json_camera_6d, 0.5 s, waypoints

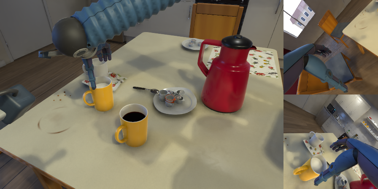R -150 -79 667, 6 61 79, 10 -79 60, 116, tips 15 -24 140, 23 110 142, 6 110 142, -11 111 138. L -214 154 216, 3 81 58, 90 24 -37, 116, tips 15 27 139, 23 -111 142, 6 -111 142, -10 -112 137. Camera 480, -2 -81 -59
{"right": {"position": [-0.150, -0.079, 0.667], "rotation": [-0.993, -0.043, 0.106, 0.099, -0.792, 0.603], "gripper": 0.116, "thumb": [0.015, -0.024, 0.140], "index": [0.023, 0.110, 0.142], "middle": [0.006, 0.110, 0.142], "ring": [-0.011, 0.111, 0.138]}, "left": {"position": [-0.214, 0.154, 0.216], "rotation": [0.444, -0.534, 0.720, 0.896, 0.240, -0.374], "gripper": 0.116, "thumb": [0.015, 0.027, 0.139], "index": [0.023, -0.111, 0.142], "middle": [0.006, -0.111, 0.142], "ring": [-0.010, -0.112, 0.137]}}

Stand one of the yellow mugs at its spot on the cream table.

{"right": {"position": [-0.153, -0.024, 0.706], "rotation": [-0.993, -0.044, 0.107, 0.099, -0.803, 0.588], "gripper": 0.100, "thumb": [0.015, -0.012, 0.144], "index": [0.023, 0.102, 0.142], "middle": [0.006, 0.102, 0.142], "ring": [-0.010, 0.101, 0.138]}, "left": {"position": [-0.215, 0.154, 0.216], "rotation": [0.444, -0.533, 0.720, 0.896, 0.241, -0.374], "gripper": 0.116, "thumb": [0.015, 0.027, 0.139], "index": [0.023, -0.111, 0.142], "middle": [0.006, -0.111, 0.142], "ring": [-0.010, -0.112, 0.137]}}
